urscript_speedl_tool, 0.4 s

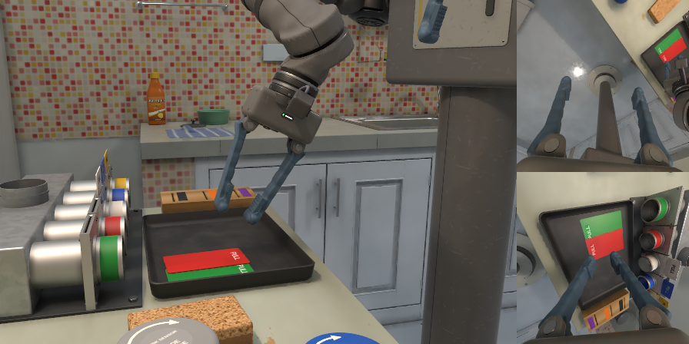R -28 187 628, -43 90 -11, -86 -44 -24, 30. L 242 -37 494, 0 100 0, -79 0 61, 124. Camera 1063, 0 22 98, 100 0 0

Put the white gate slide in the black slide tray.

speedl(in_tool([-0.092, 0.210, -0.013, 0.43, 0.00, 0.04]), a=5) # right
rq_move(193) # right
speedl(in_tool([0.000, 0.000, 0.000, 0.00, 0.00, 0.00]), a=5) # left
rq_move(0) # left
